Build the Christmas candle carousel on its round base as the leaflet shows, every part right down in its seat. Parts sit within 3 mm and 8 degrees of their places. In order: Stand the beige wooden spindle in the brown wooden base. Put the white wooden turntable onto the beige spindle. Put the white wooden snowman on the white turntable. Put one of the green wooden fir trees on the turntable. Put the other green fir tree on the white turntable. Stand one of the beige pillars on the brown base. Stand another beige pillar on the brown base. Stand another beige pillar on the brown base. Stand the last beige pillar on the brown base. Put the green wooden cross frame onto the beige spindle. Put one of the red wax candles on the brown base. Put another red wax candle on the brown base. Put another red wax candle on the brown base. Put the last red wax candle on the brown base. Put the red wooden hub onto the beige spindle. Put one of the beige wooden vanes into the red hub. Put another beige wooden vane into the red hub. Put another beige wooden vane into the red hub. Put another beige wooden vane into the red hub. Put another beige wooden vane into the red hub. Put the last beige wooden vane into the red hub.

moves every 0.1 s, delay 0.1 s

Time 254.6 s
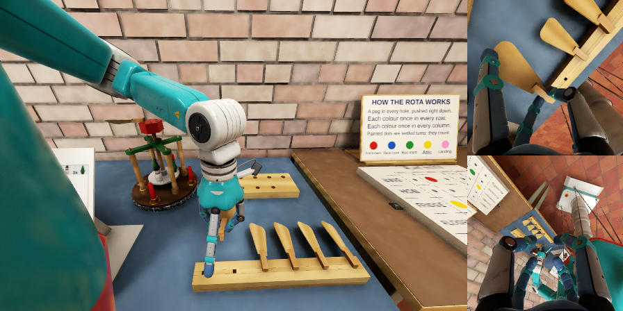C528 R592478212480591537404489475040t500474623i527500623m500527623r473500623e598446123 L493569307500600495598499480008t500511623i587500616m500490624r410500614e435499345 E546528

L476472535501527499500
L476472534501528499500
L475471533501528499500
L475470533502529498500
L475470532502530498500
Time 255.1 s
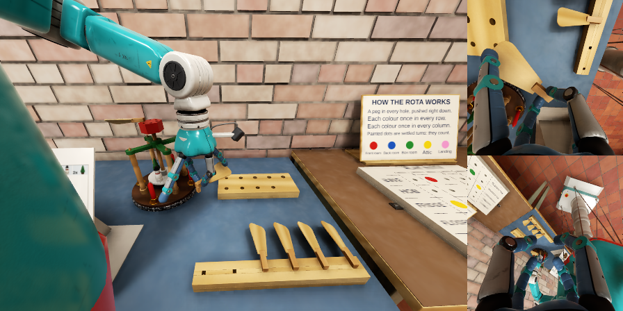C528 R592478212480591537404489475040t500474623i527500623m500527623r473500623e598446123 L480553327501600498575498434008t500511623i587500616m500490624r410500614e416475344 E546528

L475470531501529499500
L474469531501528499500
L473469531501528498500
L472470530501527498500
L471471530502524499500
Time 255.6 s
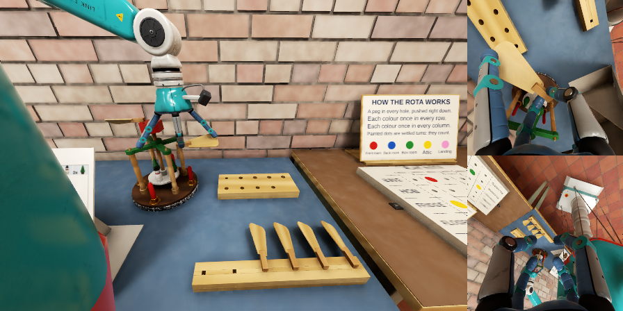C528 R592478212480591537404489475040t500474623i527500623m500527623r473500623e598446123 L465537344503600499531498405008t500511623i587500616m500490624r410500614e400456333 E546528

L471473531502522499500
L470475532501519499500
L470477532500512500500
L471481529500505500500
L479490522
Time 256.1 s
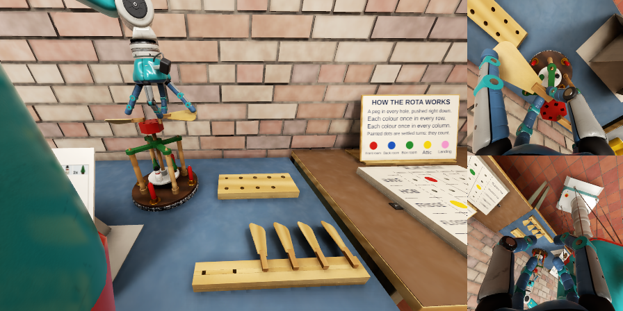C528 R592478212480591537404489475040t500474623i527500623m500527623r473500623e598446123 L449523361505600500500500400008t500511623i587500616m500490624r410500614e392446322 E546528

L487498513
L494501506
L498501501
hold
hold
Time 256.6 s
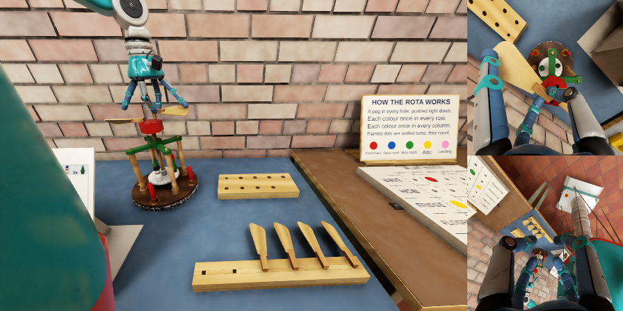C528 R592478212480591537404489475040t500474623i527500623m500527623r473500623e598446123 L444522366505600500499500400008t500511623i587500616m500490624r410500614e391445320 E546528

hold
hold
L500499500
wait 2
L500500500501500500500
L500501501502499499500
L500502502503499499500
L500502501
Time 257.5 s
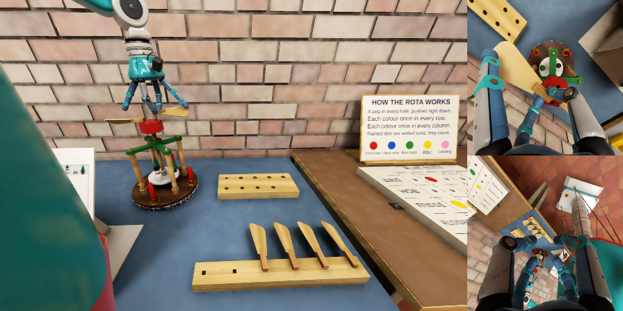C528 R592478212480591537404489475040t500474623i527500623m500527623r473500623e598446123 L444523366505600501500501400008t500511623i587500616m500490624r410500614e391445320 E546528

L500503500
L500504500500500501500
L501504500
L501504499500499501500
L501505499500499502500
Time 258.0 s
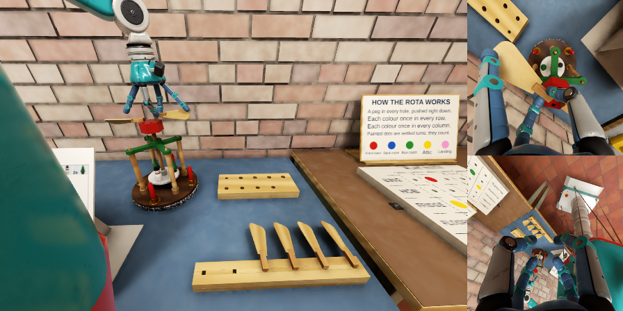C528 R592478212480591537404489475040t500474623i527500623m500527623r473500623e598446123 L445525367504600503500503400008t500511623i587500616m500490624r410500614e392446321 E546528

L500505499
L500504500500500501500
L500504500500500501500
L500503500
hold
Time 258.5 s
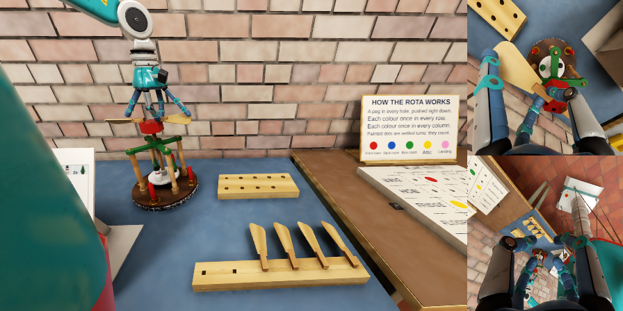C528 R592478212480591537404489475040t500474623i527500623m500527623r473500623e598446123 L445528367502600503501503400008t500511623i587500616m500490624r410500614e393447323 E546528

hold
L500498499t500496498i501500499m500507496r501500501
Lt500498499i501500500m500503498r501500500
L500498500t500501500m500499500r500500499
Lt500502500i499500501m500498500
